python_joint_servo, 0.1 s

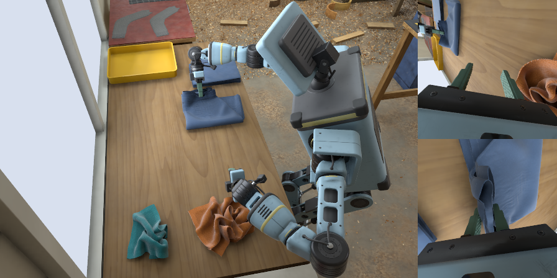R joints 107 25 -76 30 -73 96 -19, 638 -278 42, -22 48 -85, -33 78 53, 25. L joints 110 95 -93 136 -68 40 -132, 379 268 121, 30 -68 -67, -26 61 -75, 60. Torso joints 380. Base. Camera 307 1010 1198, 14 -64 -75, -98 -22 0
right.servo_j([1.865, 0.442, -1.327, 0.517, -1.274, 1.679, -0.339])
right.gripper.move(0.025)
left.servo_j([1.917, 1.662, -1.617, 2.367, -1.183, 0.696, -2.297])
left.gripper.move(0.060)
torso.move(0.380)
base.move(0.000, 0.000, 0.000)

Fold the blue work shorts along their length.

right.servo_j([1.863, 0.470, -1.326, 0.592, -1.275, 1.661, -0.297])
right.gripper.move(0.036)
left.servo_j([1.917, 1.663, -1.617, 2.367, -1.183, 0.696, -2.298])
